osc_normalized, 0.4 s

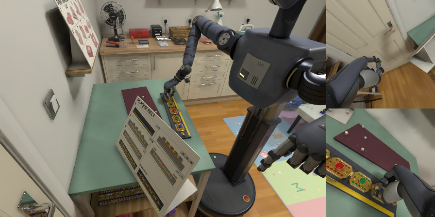R 306 -419 45, 0 0 -100, 98 -17 0, 1, tips 16 35 124, 16 58 126, 7 44 66, -10 42 59, -21 41 53. L 397 385 414, 0 0 -100, -100 0 0, 0, tips 33 -78 94, 28 -110 122, 5 -40 64, -10 -38 59, -22 -37 55. Base. Camera 729 474 718, -31 -72 -62, -93 37 3

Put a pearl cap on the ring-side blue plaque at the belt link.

[-0.001, -0.013, -0.029, 0.000, 0.000, 0.000, 1.00, 0.000, 0.000, 0.000, 0.000, 0.000, 0.000, 0.000, 0.000, 0.000, 0.000, 0.000, 0.000, 0.000, 0.000, 0.000, 0.000, 0.000, 0.000, 0.000, 0.000, 0.000, 1.00, 0.000, 0.000, 0.000, 0.000, 0.000, 0.000, 0.000, 0.000, 0.000, 0.000, 0.000, 0.000, 0.000, 0.000, 0.000, 0.000, 0.000, 0.000]
